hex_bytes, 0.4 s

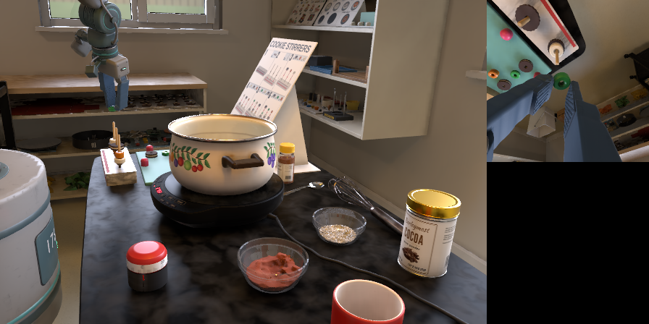R -363 225 1162, -5 94 35, -84 -23 49, 22. Base. Camera 397, 1 32 95, 100 -2 0

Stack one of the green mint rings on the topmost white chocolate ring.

88E77F8EF800800800C83800800800
